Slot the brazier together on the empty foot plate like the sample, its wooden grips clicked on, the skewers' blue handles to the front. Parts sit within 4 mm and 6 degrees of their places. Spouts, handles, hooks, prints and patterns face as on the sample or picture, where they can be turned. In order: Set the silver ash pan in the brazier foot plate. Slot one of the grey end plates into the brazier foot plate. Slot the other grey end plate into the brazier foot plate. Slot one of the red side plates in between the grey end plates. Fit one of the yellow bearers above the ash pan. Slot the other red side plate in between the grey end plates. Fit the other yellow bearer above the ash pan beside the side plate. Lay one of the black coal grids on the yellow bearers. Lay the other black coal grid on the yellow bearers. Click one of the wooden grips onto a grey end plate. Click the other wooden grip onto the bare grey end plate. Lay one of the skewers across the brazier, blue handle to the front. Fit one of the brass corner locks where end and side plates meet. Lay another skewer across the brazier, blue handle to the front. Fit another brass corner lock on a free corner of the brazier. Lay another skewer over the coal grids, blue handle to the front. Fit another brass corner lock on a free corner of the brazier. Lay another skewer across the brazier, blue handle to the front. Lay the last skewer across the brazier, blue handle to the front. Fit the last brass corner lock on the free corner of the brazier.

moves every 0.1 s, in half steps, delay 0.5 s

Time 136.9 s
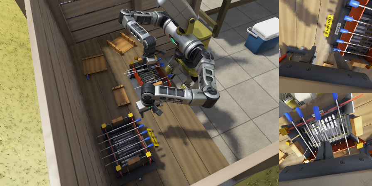C557 R503727444500600500524500403004e468675504 L500725361500600500408500460061e571685362

hold
hold
hold
R500508500
R498516499501500502500
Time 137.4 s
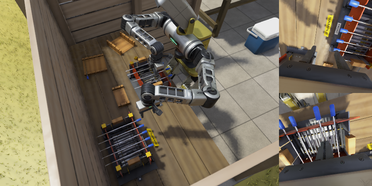C557 R514733438500600500540500408004e471677497 L500725361500600500408500460061e571685362

R500520500
R500520500
R500518500
R500516500
R500510500
hold
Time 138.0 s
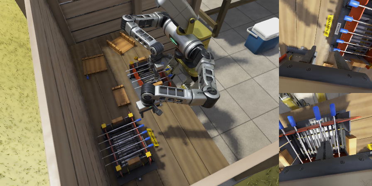C557 R514735438500600500540500408004e471678497 L500725361500600500408500460061e571685362

hold
hold
hold
hold
R498502499
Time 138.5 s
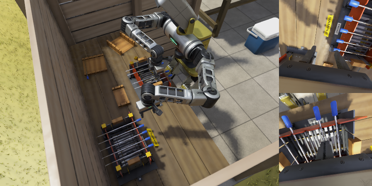C557 R514739438499600500540500408004e471680496 L500725361500600500408500460061e571685362

hold
hold
hold
R500502500500500500518
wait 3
R500486500
R500464500
